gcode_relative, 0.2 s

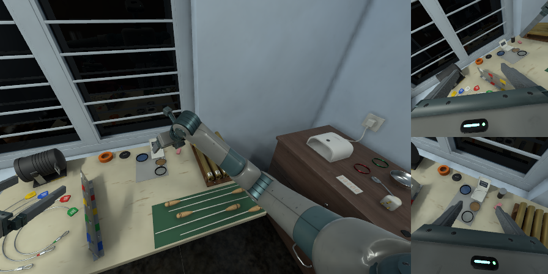R 734 -37 131, 60 27 -75, 34 -94 -7, 100. L 578 347 201, 88 -30 -37, -39 -90 -21, 128. Camera 138 -24 609, 76 -25 -60, -31 -95 0

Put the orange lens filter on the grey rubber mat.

T1 G91 G1 X6.4 Y23.9 Z-9.8 A-2.1 B2.3 C-4.2 S100.0
T2 G91 G1 X0.0 Y0.4 Z-0.1
